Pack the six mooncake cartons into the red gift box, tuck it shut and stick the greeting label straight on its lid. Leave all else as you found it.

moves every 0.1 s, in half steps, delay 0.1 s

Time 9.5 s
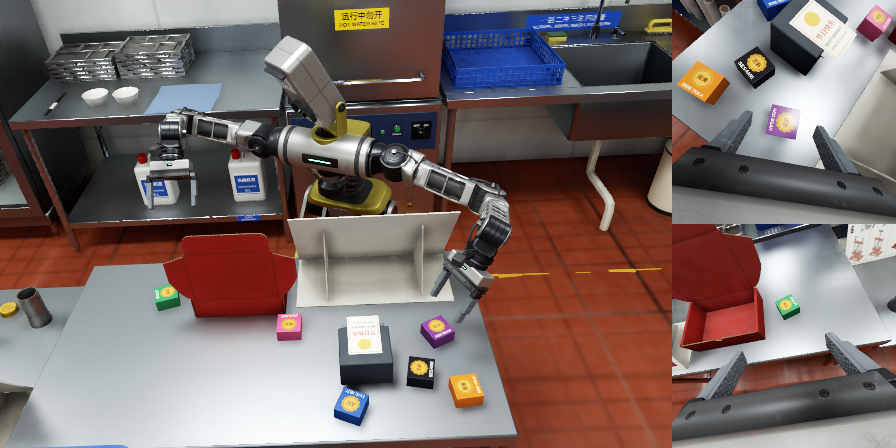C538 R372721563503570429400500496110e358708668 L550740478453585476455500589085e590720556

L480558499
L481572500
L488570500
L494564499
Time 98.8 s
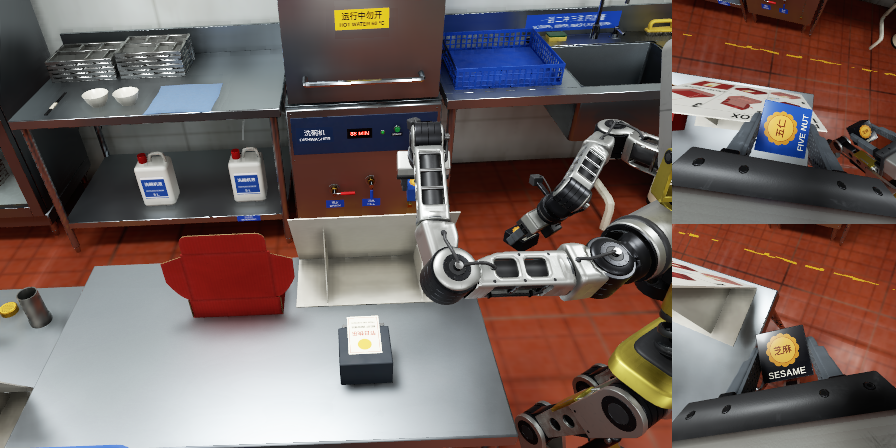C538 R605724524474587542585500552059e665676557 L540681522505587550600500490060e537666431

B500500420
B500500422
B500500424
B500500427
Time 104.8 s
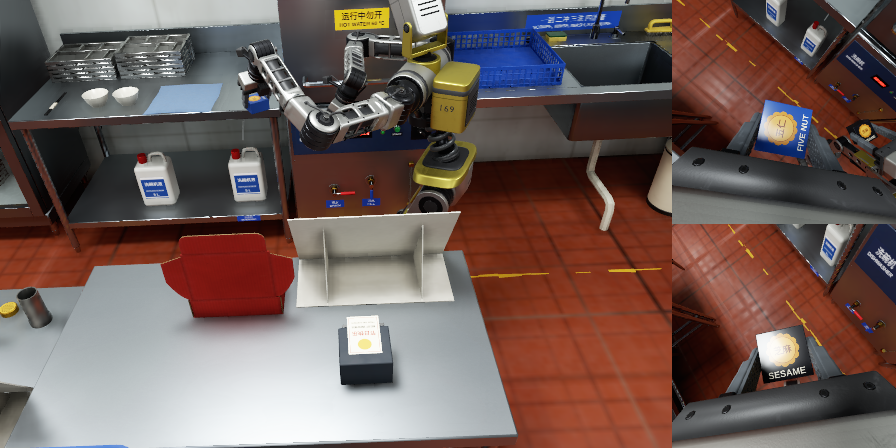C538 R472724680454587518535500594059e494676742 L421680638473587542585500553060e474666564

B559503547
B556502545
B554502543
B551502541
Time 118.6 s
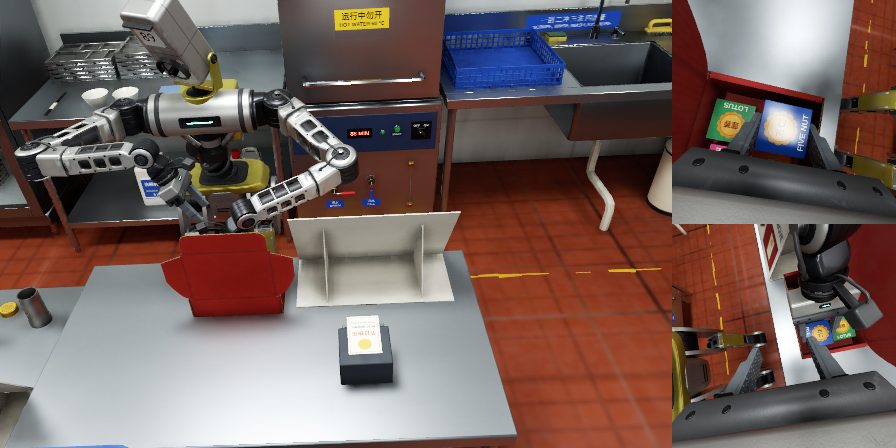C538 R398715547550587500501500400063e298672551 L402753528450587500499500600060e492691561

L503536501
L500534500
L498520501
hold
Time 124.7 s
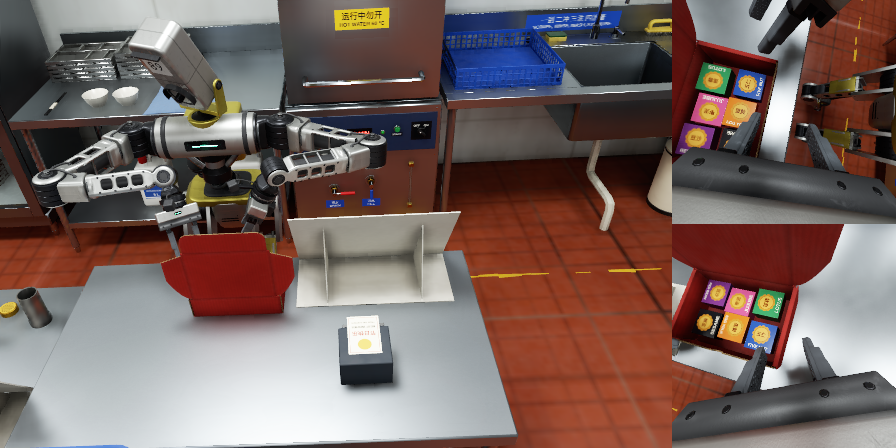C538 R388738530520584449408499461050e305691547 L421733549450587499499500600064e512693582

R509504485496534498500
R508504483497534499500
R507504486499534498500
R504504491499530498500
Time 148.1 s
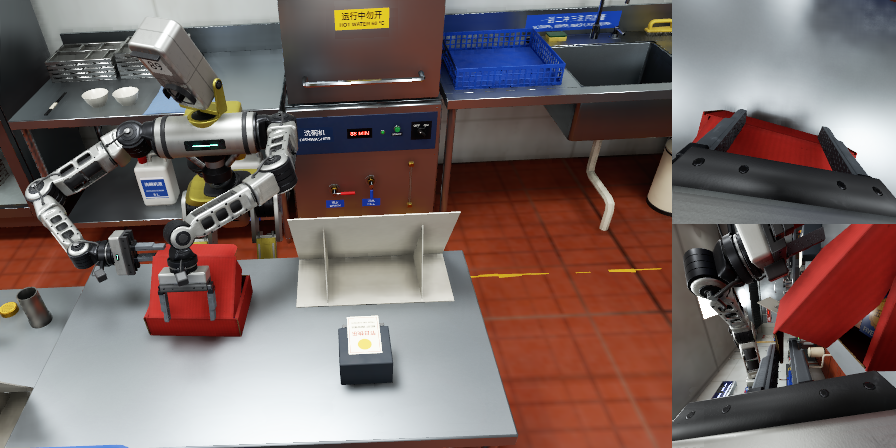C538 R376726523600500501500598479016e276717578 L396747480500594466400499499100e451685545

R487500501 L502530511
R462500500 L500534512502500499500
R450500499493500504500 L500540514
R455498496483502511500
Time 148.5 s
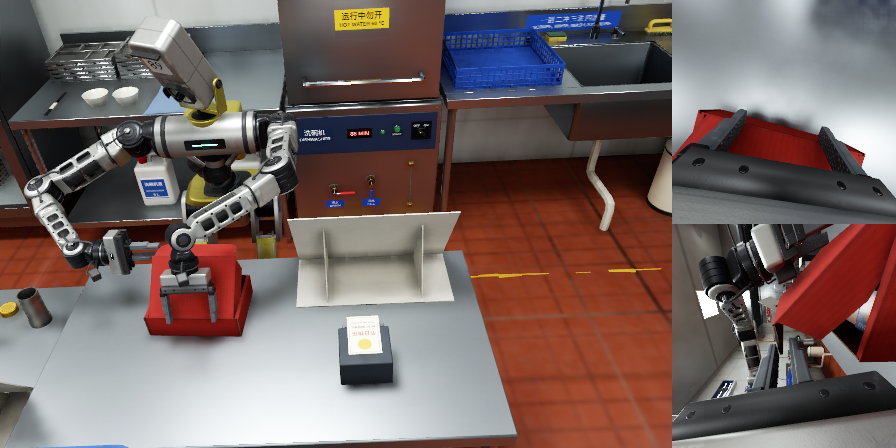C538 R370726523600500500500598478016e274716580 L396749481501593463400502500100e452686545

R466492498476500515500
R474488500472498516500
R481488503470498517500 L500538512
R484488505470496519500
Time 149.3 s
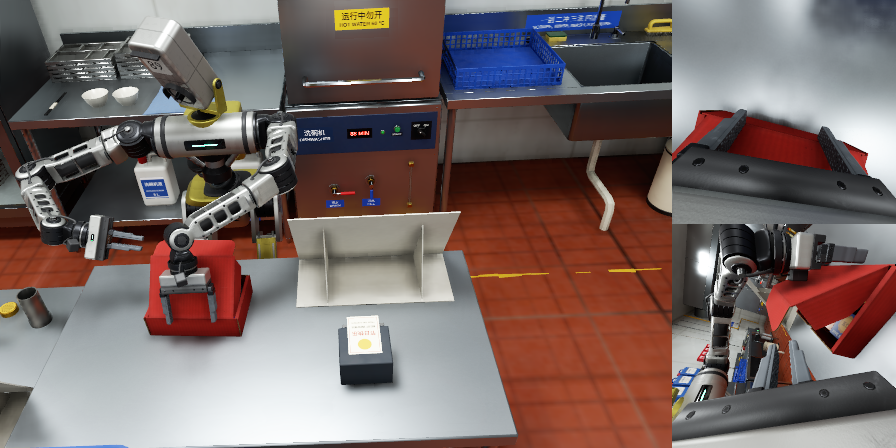C538 R361721526597526501480577439016e269707586 L396749481503593463400503501100e451686545

R504486510474486519500
R508486509474486519500
R511484510473486517500
R514484507473486517500
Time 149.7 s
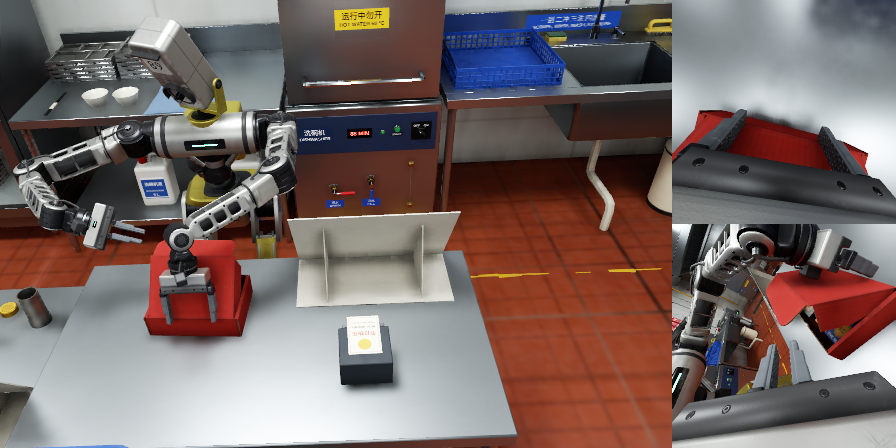C538 R362717529591541504477557421016e269703584 L396749481503593463400504501100e451686545

R516486506473484517500
R518488505475484516500
R521490503475486516500
R524490501473486517500
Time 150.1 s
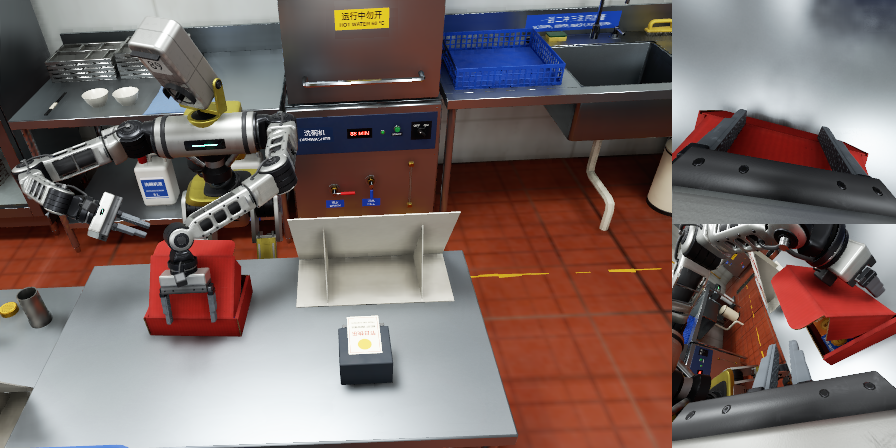C538 R366714530584553504481536409016e271701579 L396749481503593463400504501100e451686545

R525490498473484517500
R527492494473484517500
R530494491473486517500e522482464
R534496486473488517500e526480462
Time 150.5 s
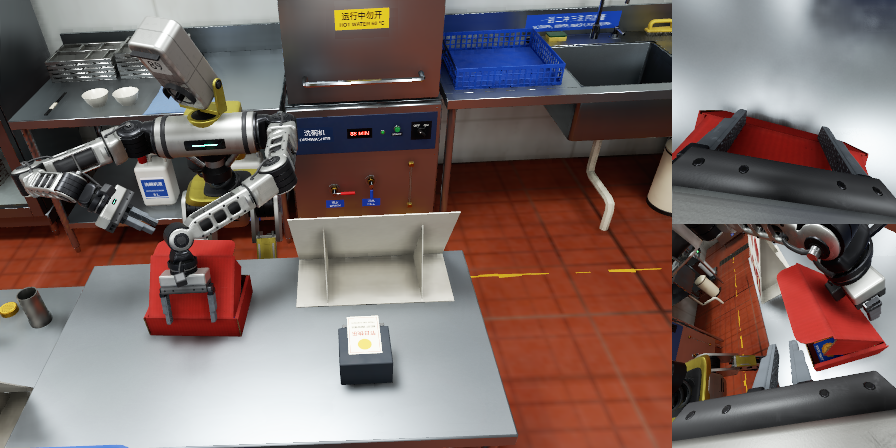C538 R371713530577564501488516402016e275700574 L396749481503593463400504501100e451686545

R535500480473490517500e527482464
R538504474471492518500
R539508465471494518500
R539512456471496518500
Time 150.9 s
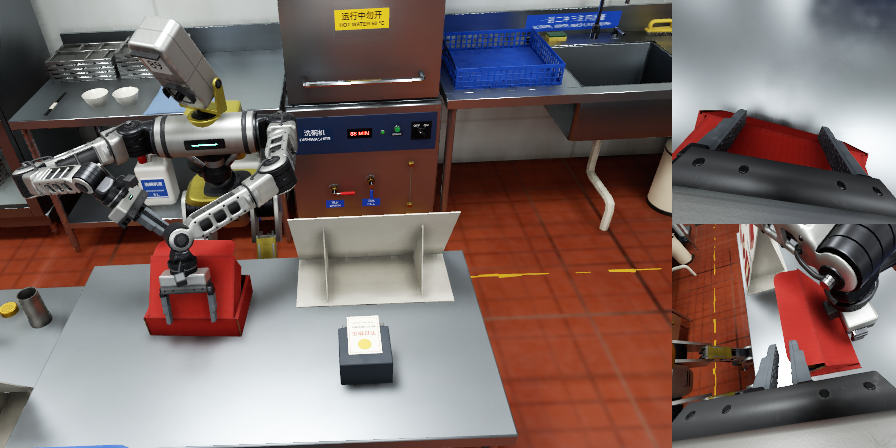C538 R380713524567574490496490401016e283695563 L396749481503593463400504501100e451686545

R531512459474498519500
R521508470480496517500
R513506480486496511500
R509504487
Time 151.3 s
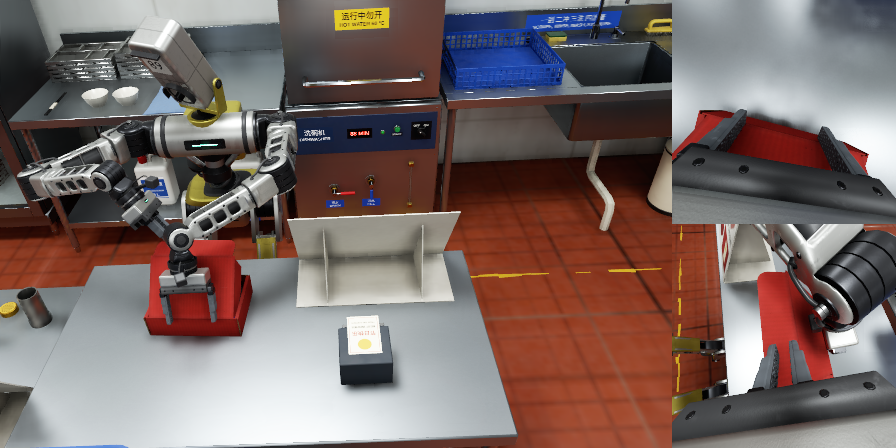C538 R385714518558579480501475403016e289692557 L396749481503593463400504501100e451686545

R505502492
hold
R501502497
hold
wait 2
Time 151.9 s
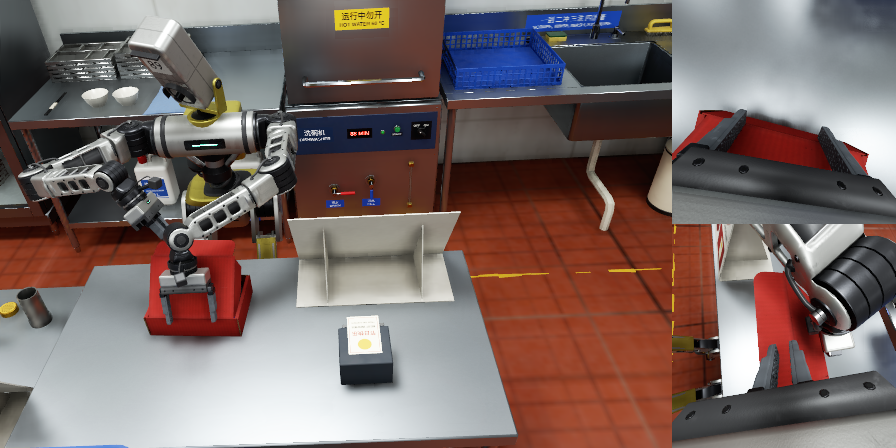C538 R386715517558579479501474404016e291692556 L396749481503593463400504501100e451686545

hold
R502504496
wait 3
L500518512
L499502510
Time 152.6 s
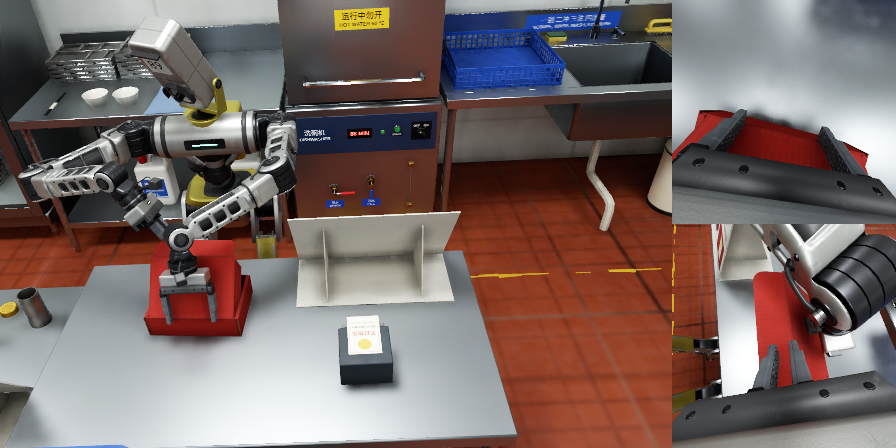C538 R386715517558579479501474404016e291692556 L396749482503593464400504501100e451686545

L493492493504502510500
L488486481502508506500
L486494483500508504500
L492508491501506502500
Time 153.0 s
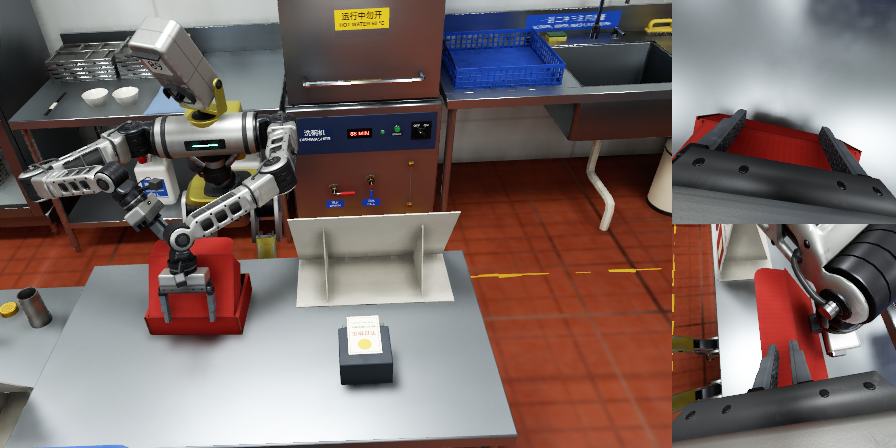C538 R386715517558579479501474404016e291692556 L395748481500594466400501504100e450686545

L497518499
L499522506
L500522507
L500518507
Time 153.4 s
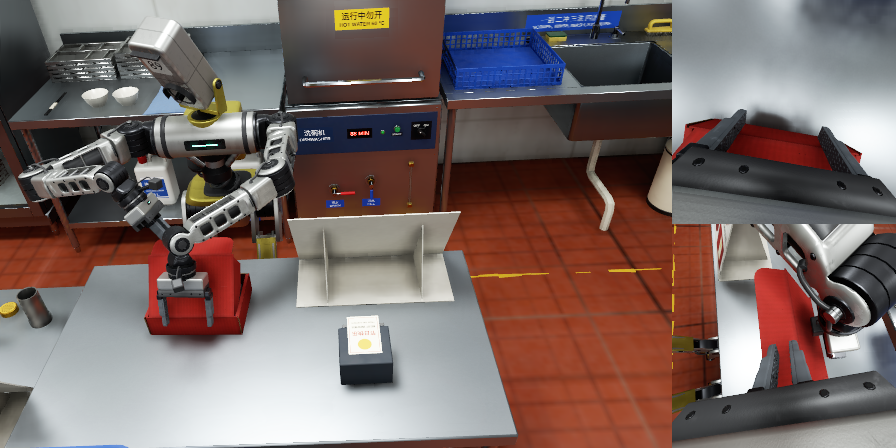C538 R386715517558579479501474404016e291692556 L394751480498594467400500506100e450688545

L500518504
L501514502
hold
L501506502
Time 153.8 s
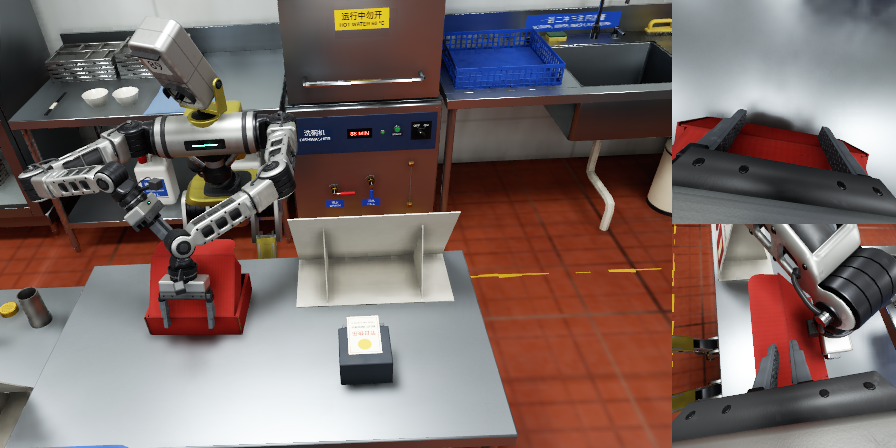C538 R386715517558579479501474404016e291692556 L394753481498594467400500506100e450689545

hold
hold
R499500498500500500539
hold
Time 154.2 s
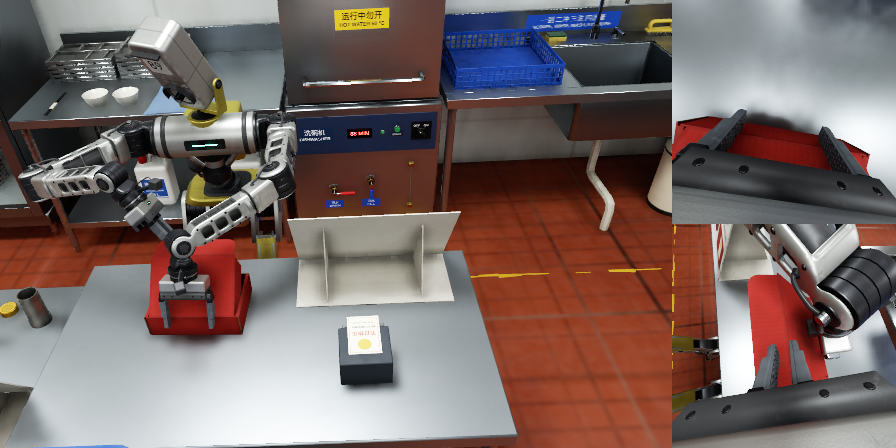C538 R386715517558579479501474404016e291692556 L394753481498594467400500506101e450689545

hold
hold
R500504500
R502524499500504500500
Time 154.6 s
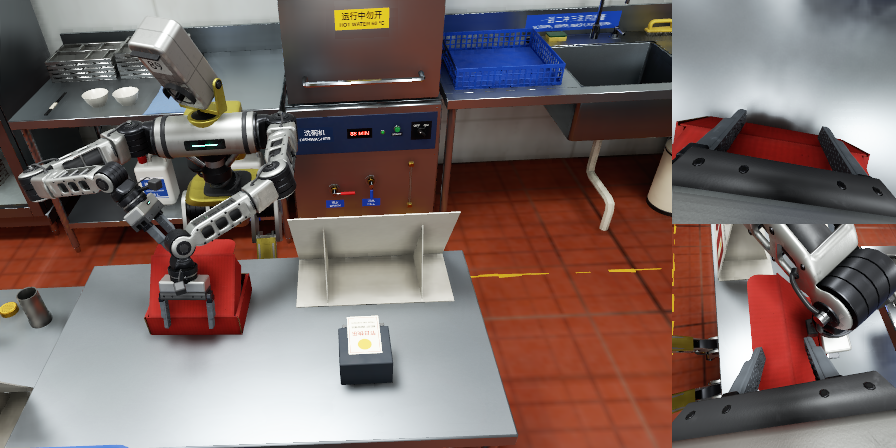C538 R386715517558579479501474404055e291692556 L394753481498594467400500506100e450689545

R502544496500508500500
R501550494500510500500
R500552493501508502500
R500548493500504500500
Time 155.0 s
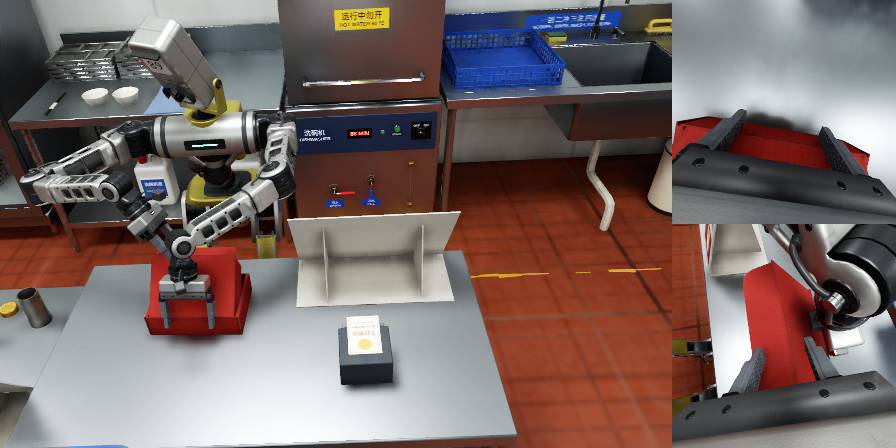C538 R386725516556579476495474403055e290696557 L394753481498594466400500506100e450689545

R502544492
R501540490
R500538486
R500538481
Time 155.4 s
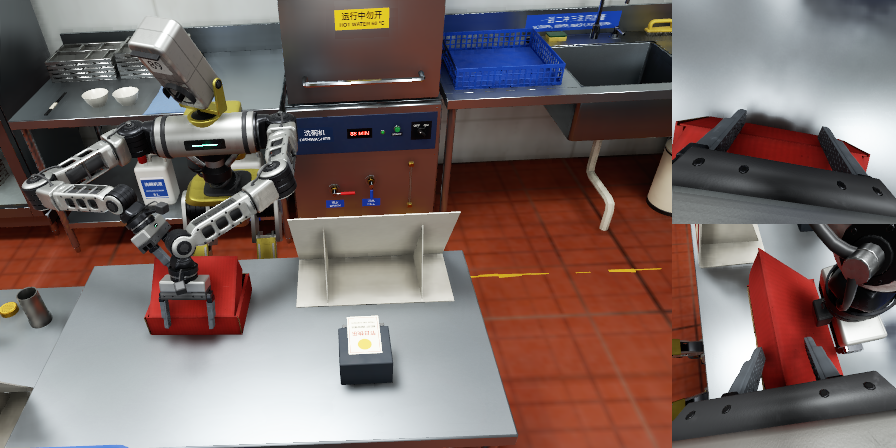C538 R386734515556579476495475403055e290700557 L394754481498594466400500506101e450689545

R500536481498502501500
R499536484
R499534491
R500532504
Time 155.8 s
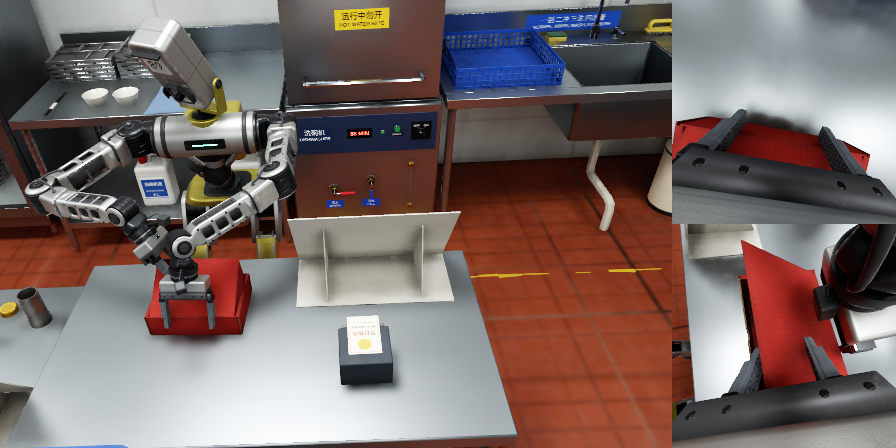C538 R386740512556579475494474404056e290704557 L394754481498594466400500506101e450689545

R500532519503500501500
R501526528514500500500
R502518532523500499500e502500499
R502520525522500500500e501496497
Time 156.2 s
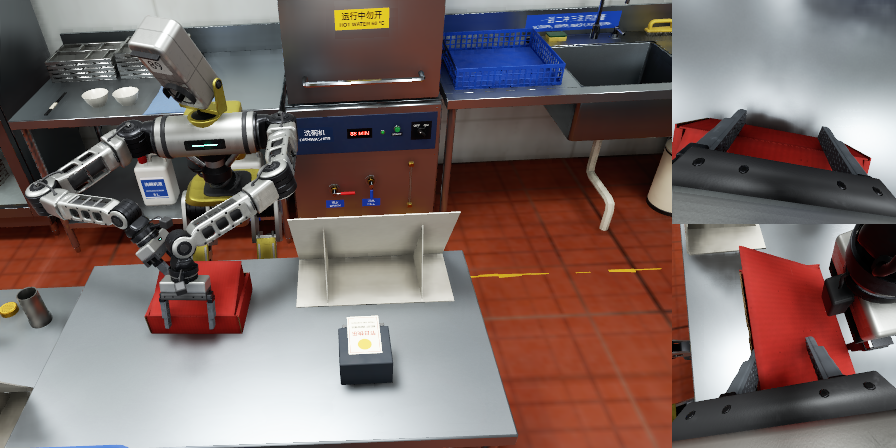C538 R386743515557579477494476403059e290705558 L394754481498594466400500506100e450689545

Re505504497
R500522512513500501505 L499500498
hold
hold
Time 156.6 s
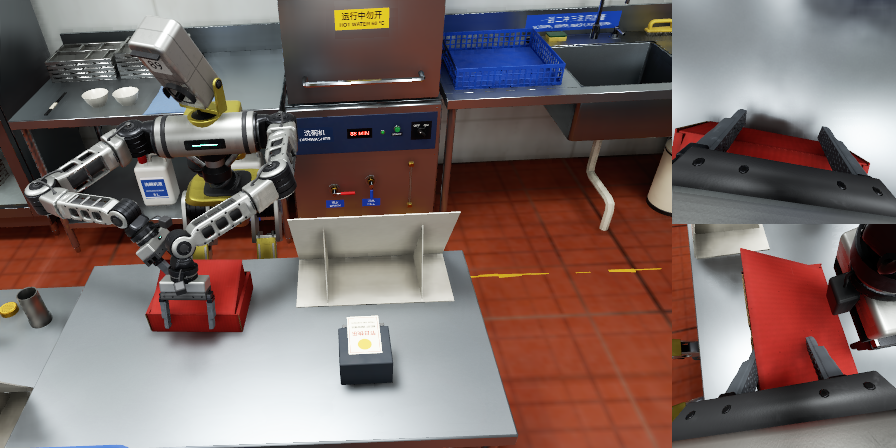C538 R386742516557579479494479402060e289704558 L394754481498594466400500506100e450689545

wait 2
R498518501508500505500
R498512489500500504500
R498508478495500503500
R496504472492500503500
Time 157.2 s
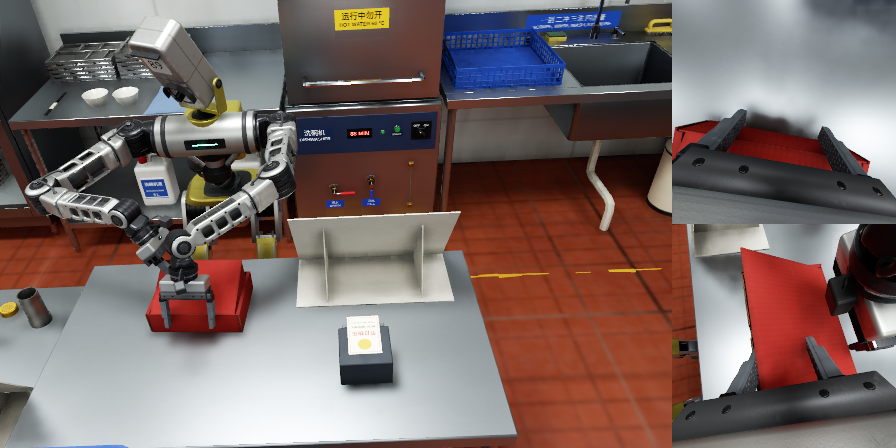C538 R386742515557579478494477403058e290704558 L394754481498594466400500506100e450689545

R497502481
R497502488497502502500
hold
hold
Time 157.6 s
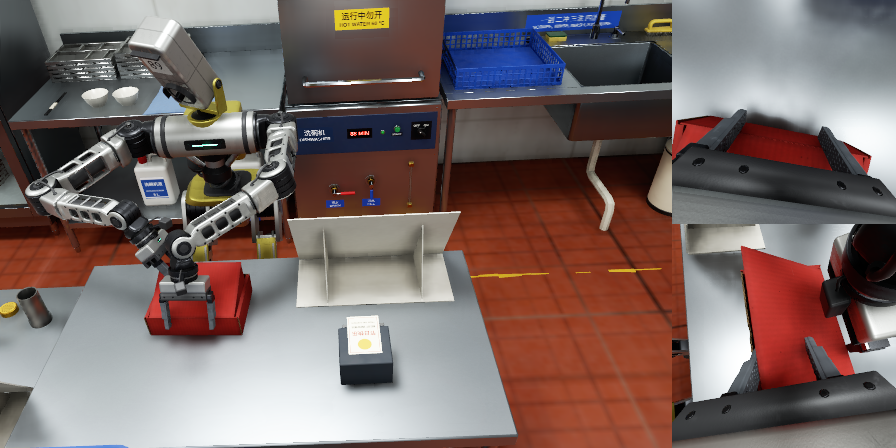C538 R386742513556579476495475403056e290704558 L394754481498594466400500505100e450689545

R499508498
R499514506
R499520510
R500524514
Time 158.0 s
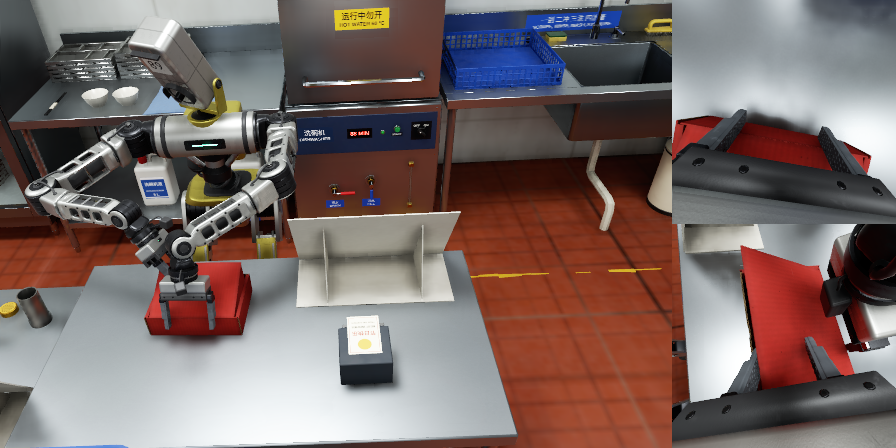C538 R386743514557578473494472404057e289704558 L394754481498594466400500505100e450689545

R500524514
hold
hold
R498512501509500504490
R497500492
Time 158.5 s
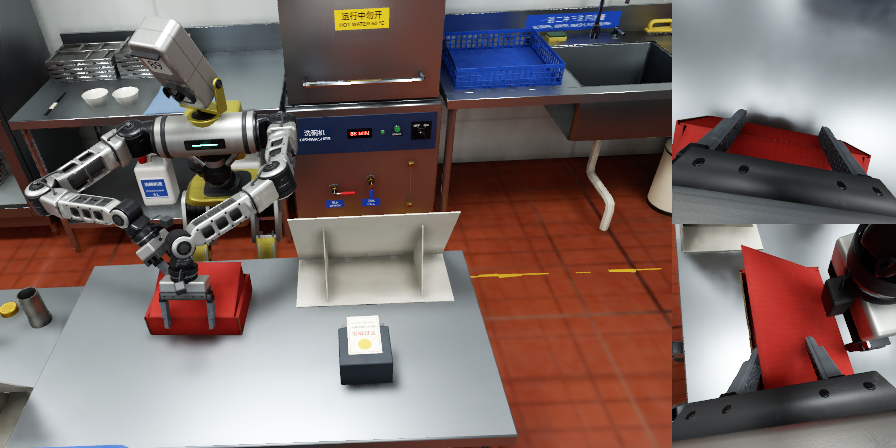C538 R386743514557577472494470405058e289704559 L394754481498594466400500506100e450689545

R497488488
R499480487
R498474494
R499466503
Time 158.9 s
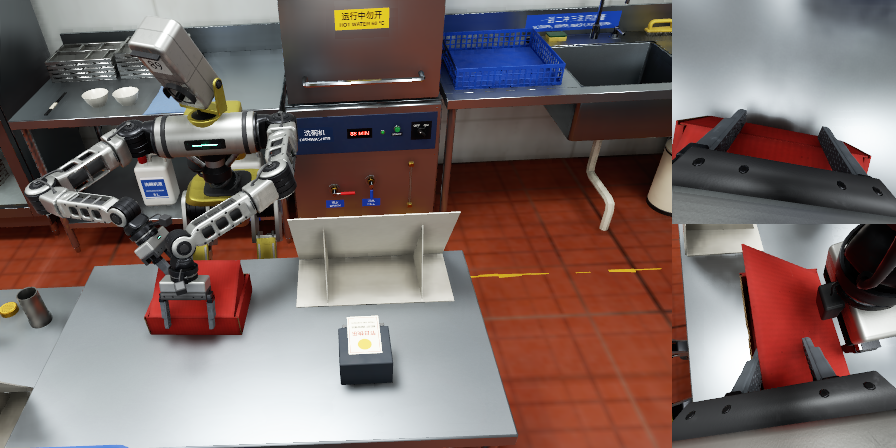C538 R386740513556579475495473404049e290703558 L394754481498594466400500506100e450689545

R500460507
R500458507500500500500
R500458507
R500462504
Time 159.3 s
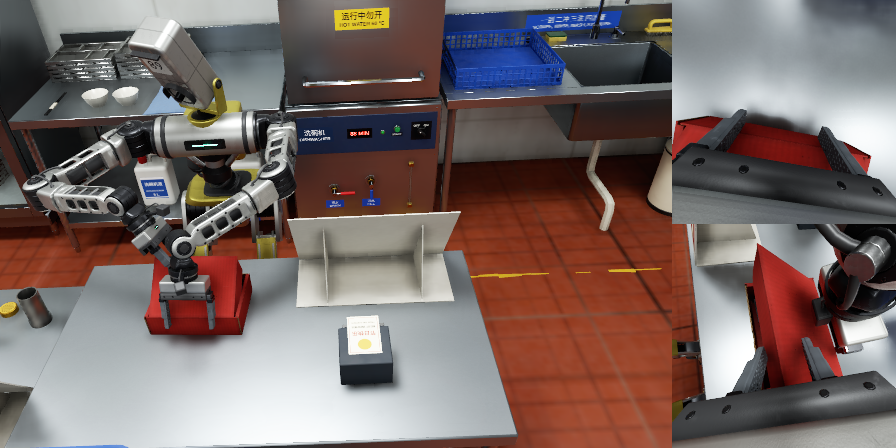C538 R386731515556579475494474404048e290698557 L394754481498594466400500506100e450689545

R499476503e497480499
R500492500e498490501 Le497500499
hold
hold
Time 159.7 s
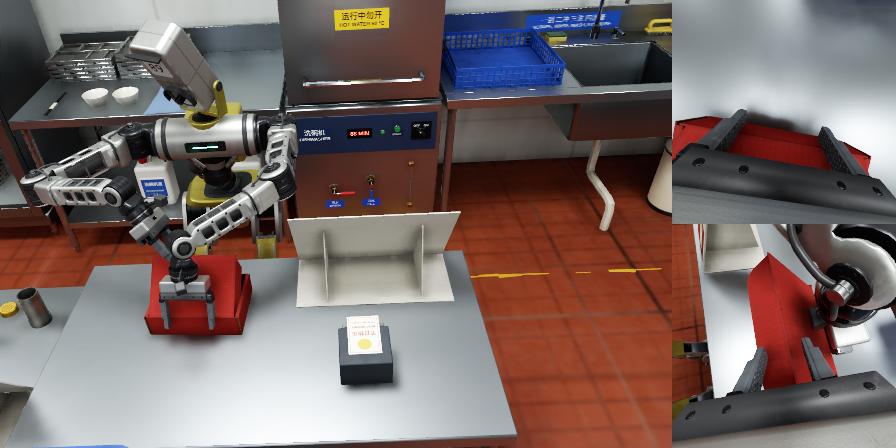C538 R386726516556579475494474404048e290696557 L394754481498594467400500506101e450690545

R500496500500500500491 L500500500500500500460
R500470500 L500500500500500500460
R499444498501502497500 L500496500500500500460
R493446504505504490500 L501474494497498499460
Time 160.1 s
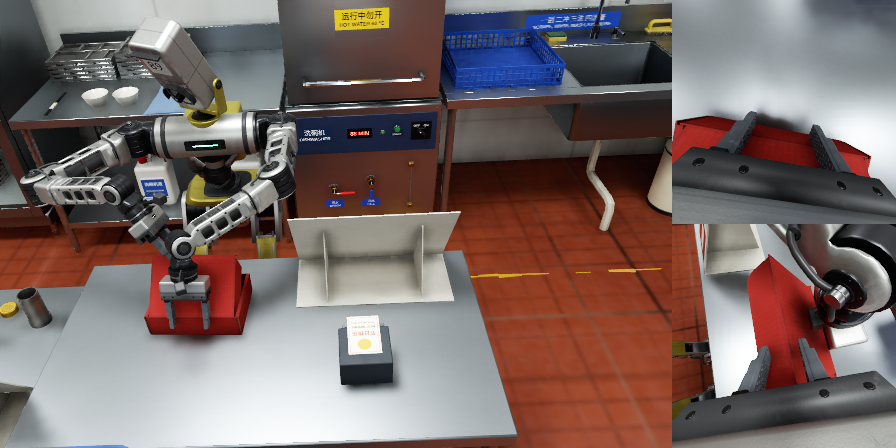C538 R386723515556579475494474404039e290695557 L394754481498594467400500506060e450689545

R485458510510508479500 L502446489497498499460
R477472517513508473500 L505426492497500499469
R475482521517508470500 L509416504497504499500
R474488519520506473500 L519412526494516502500
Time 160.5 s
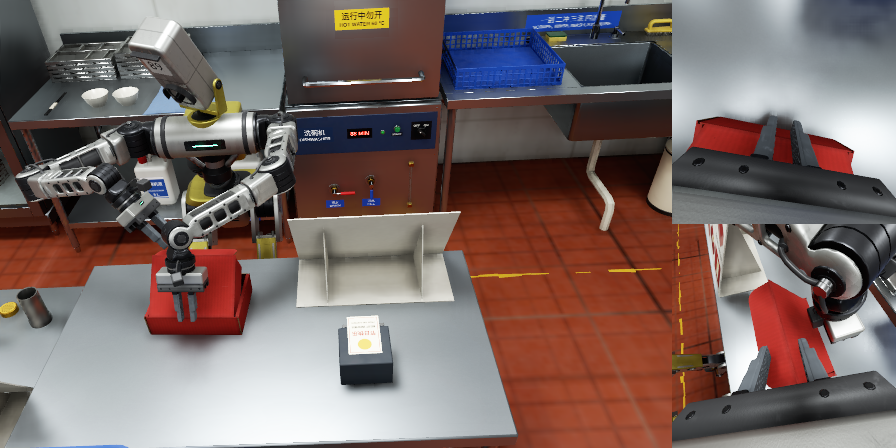C538 R382713518567571478485484402039e283696563 L395741480498594465400500505000e452682546

R471494518523504473500 L526416545489526502500
R471498518523504473500 L529422557489528502500
R469502518524504475500 L531428563490528504500
R468506516524504475500 L533440574490520504500
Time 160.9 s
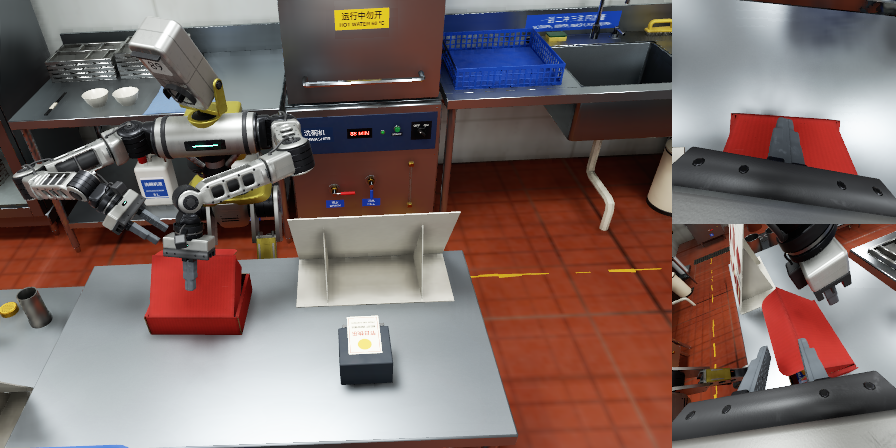C538 R376712522580559487480505402039e276701572 L401723490490591459403500524000e470672552

R467510512526504474500 L536456582489510505500
R468514509527504476500 L534480590488498503500
R468518506525506477500 L534502594489486502500e554480539
R469522503525506477500 L534518594492476503500
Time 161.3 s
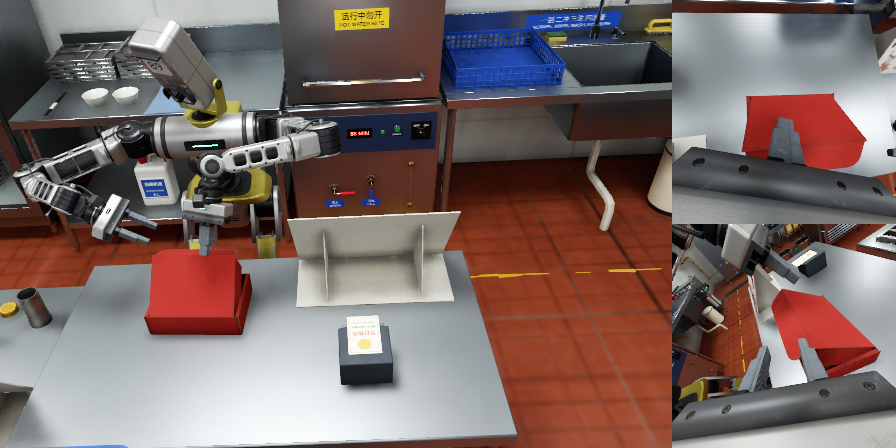C538 R369714525589546494480526406039e272704579 L407715507485587452404500529000e483668559

R470524498525506477500 L532530591492470503500
R475530495525506477500 L526532578493470500500
R480532491524508475500 L521524563494476499500
R486534490522510474500 L512514537497488499500
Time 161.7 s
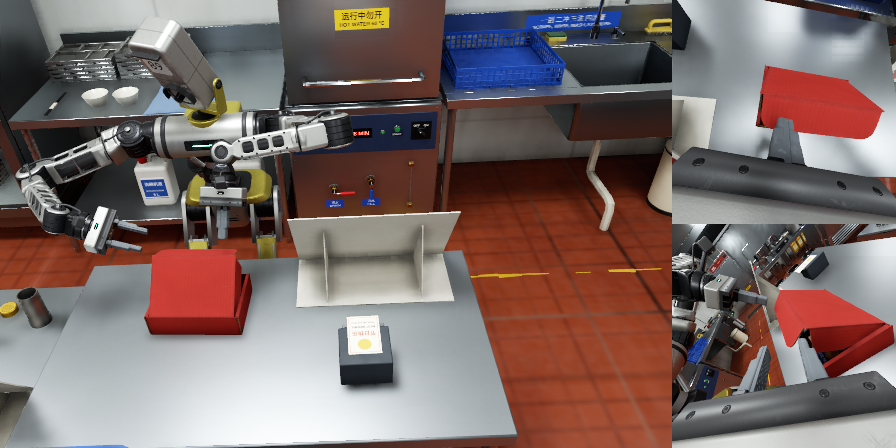C538 R362720524596528497483550415039e269709586 L415720528495582443400500508000e488665564

R494534487523508476500 L505506511500496500500
R509530487524506475500
R519526488524504475500 L500502500
R520518494520500480500
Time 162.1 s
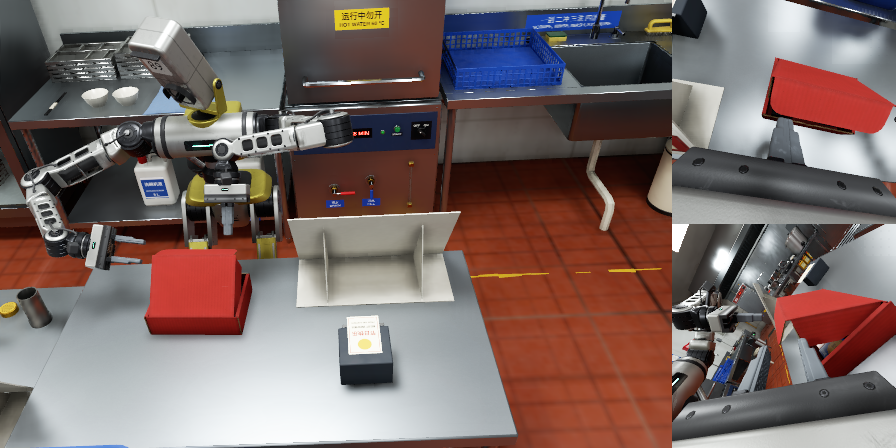C538 R362726522599511495488566425039e270714587 L416721531497582442400500504000e489665564

R518508498516498485500
R514504500511498491500
R509504499e503500493
hold
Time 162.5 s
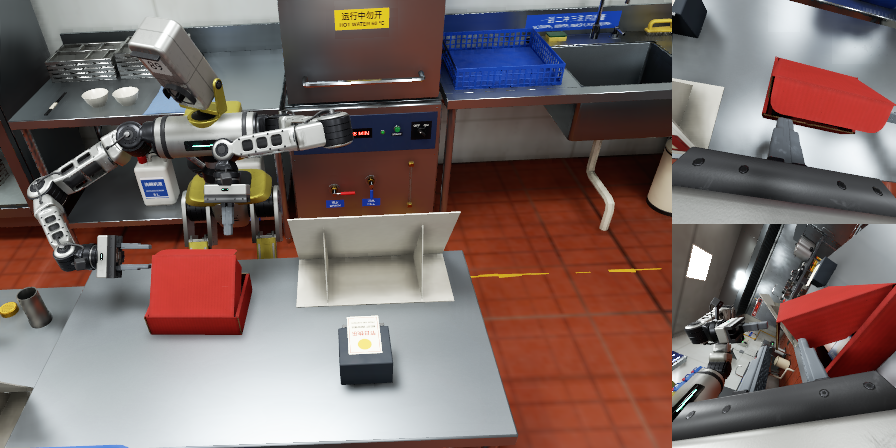C538 R365729521600500496498575434039e273720584 L416721531497582443400500505000e489665564

hold
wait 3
R501500502
L498502501
R499500503
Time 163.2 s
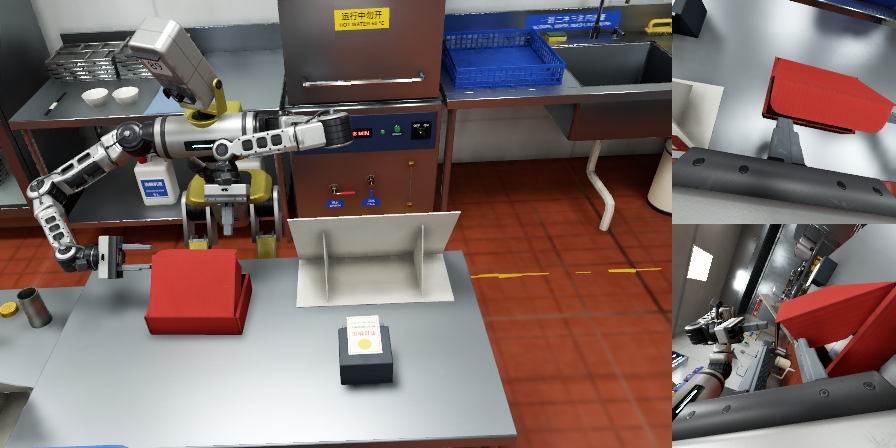C538 R366729521600500496498576434039e273719584 L416721531497582443400500504000e488665564

hold
hold
hold
R503498501510500501500
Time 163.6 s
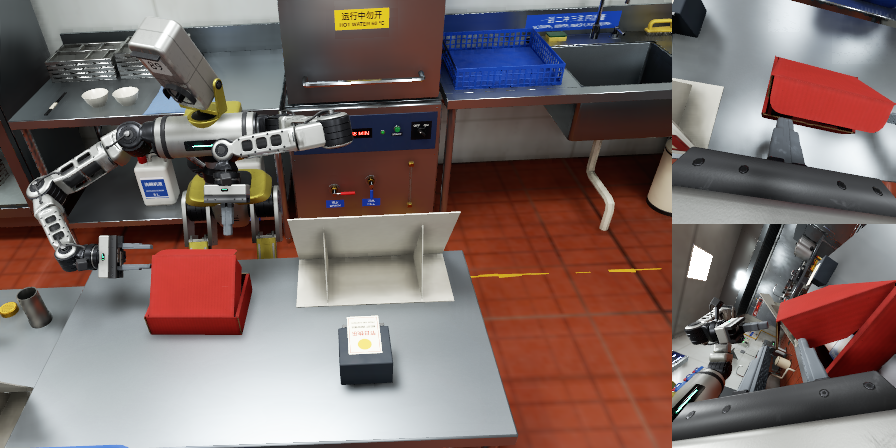C538 R366729521600500496498576434039e273719584 L416722531497582443400500505000e488665564

R505496504521502499500
R505494508528502499500
R508492509532500498500
R516492506528500499500
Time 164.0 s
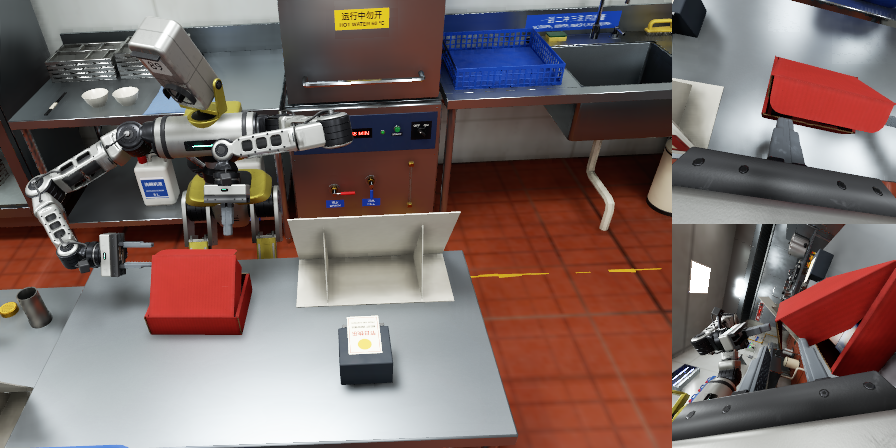C538 R367728522600500495497585448039e273718585 L416722531497582443400500505000e488666564

R525496505522500498500
R537496502513500499500
R542498499
R528500499
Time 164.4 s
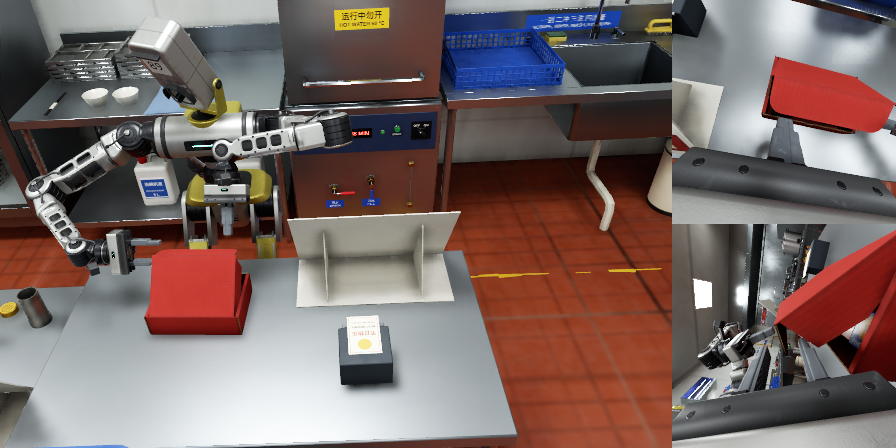C538 R375727523600500495498592461039e275719581 L416722531497582443400500505000e488665564

R509500499
hold
R500500500
R500500500500500500460
hold
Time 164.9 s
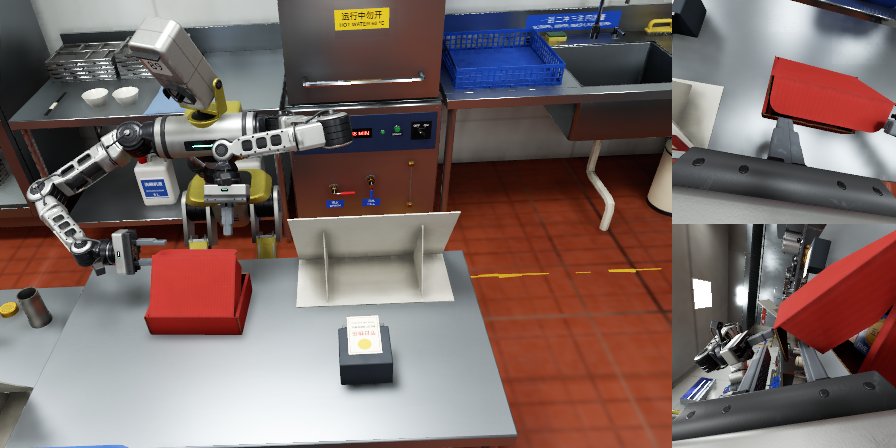C538 R376727523600500495498592461037e275719581 L416722531497582443400500505000e488665564

hold
hold
R499500498503502501500
R500492496514502500500
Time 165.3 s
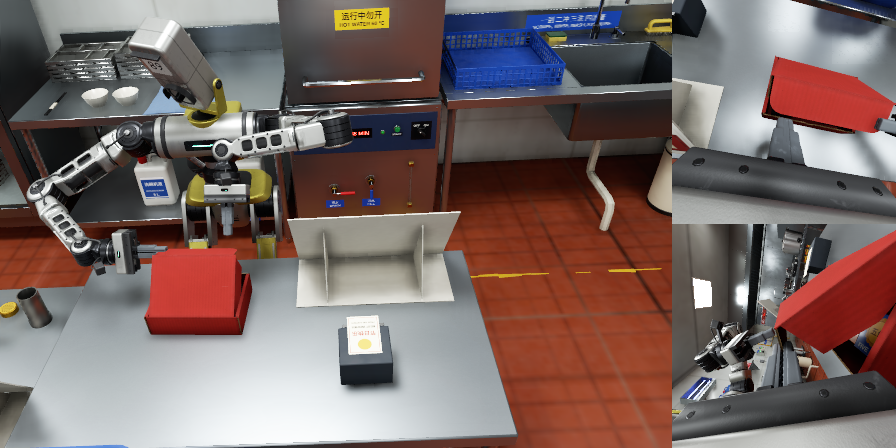C538 R376727523600500495498592460002e275719581 L416722531497582443400500505000e488665564

R499484491528500499500
R499480487532500498500
R499480487534502497500
R500478488534502497500
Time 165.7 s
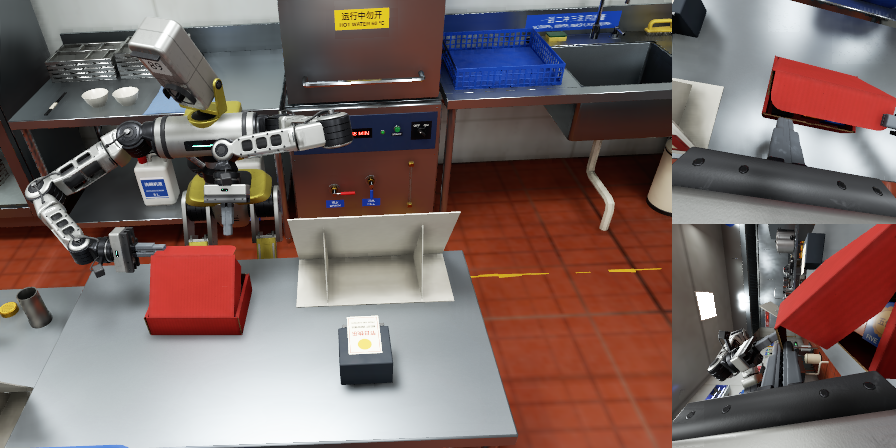C538 R376723521600500496499598480002e275716579 L416722531497582443400500505000e488666564

R499480487534502497500
R499480484534502497500
R499480484535502499500
R498482482535502499500
